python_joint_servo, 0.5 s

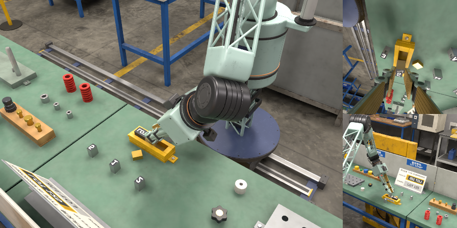R joints -21 54 86 141 -68 -47, 825 102 88, -9 -66 -75, 99 0 -12, 25. Torso joints 147. Camera 1288 555 735, -57 -48 -67, -63 78 -3
arm.servo_j([-0.375, 0.937, 1.509, 2.467, -1.194, -0.829])
arm.gripper.move(0.025)
torso.move(0.147)

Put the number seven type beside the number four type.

arm.servo_j([-0.371, 0.945, 1.502, 2.470, -1.196, -0.838])
arm.gripper.move(0.020)
